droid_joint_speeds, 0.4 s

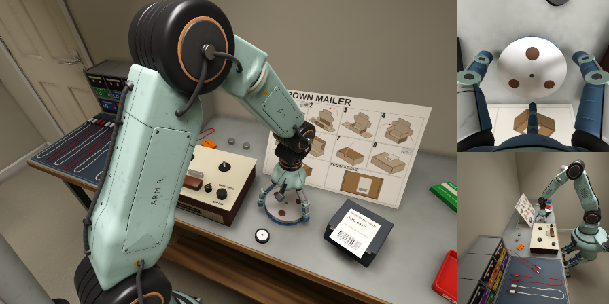R joints 29 19 115 8 37 -89, 359 -208 860, -1 0 -100, 58 81 0, 139, tips 0 -78 147, 67 39 147, -67 39 147. Torso joints 210. Base. Camera -108 -242 1454, 69 31 -65, 33 -94 -8

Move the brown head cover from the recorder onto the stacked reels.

[0.00, -0.02, -0.01, 0.00, 0.02, 0.00, 0.02, 0.000, 0.003, 0.000, 0.000, 0.000, 0.000, 0.002, -0.002, 0.000, 0.000, 0.000, 0.000, 0.000]
